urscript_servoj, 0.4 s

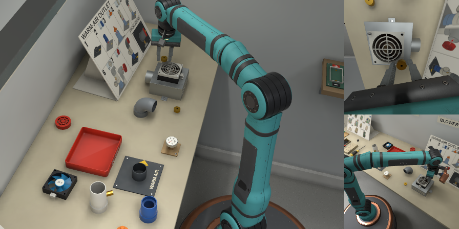R joints 44 2 96 0 82 31, 506 -424 113, 0 0 -100, 96 27 0, 33. Camera 187 1046 1326, 12 -69 -71, -96 -25 8
servoj([0.7629, 0.0307, 1.6839, 0.0042, 1.4250, 0.5352])
rq_move(178)

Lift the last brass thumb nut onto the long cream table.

servoj([0.7625, 0.0302, 1.6848, 0.0037, 1.4226, 1.4375])
